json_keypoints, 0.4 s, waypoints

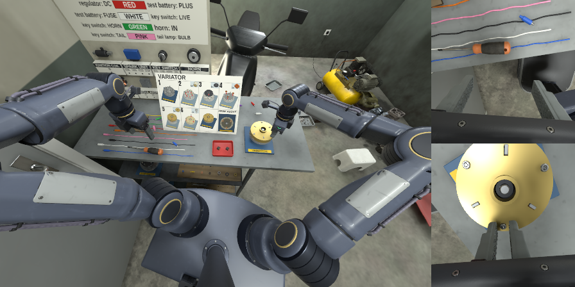R 504 -131 111, 0 0 -100, 98 -18 0, 16. L 273 403 202, 0 0 -100, -3 -100 0, 80. Base. Head 17 59. Camera 38 20 677, 50 15 -85, 29 -96 0
{"right": {"points": [503.8, -130.8, 231.1, 486.1, -127.9, 111.1, 521.1, -134.3, 111.1]}, "left": {"points": [272.9, 402.7, 322.1, 271.4, 352.9, 202.0, 274.4, 452.9, 202.2]}, "base": [0.0, 0.0, 0.000], "head": [0.293, 1.022]}

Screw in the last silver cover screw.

{"right": {"points": [504.0, -131.1, 230.8, 491.8, -144.2, 110.9, 515.8, -118.5, 110.8]}, "left": {"points": [272.8, 402.9, 322.0, 271.3, 353.1, 201.9, 274.3, 453.2, 202.1]}}
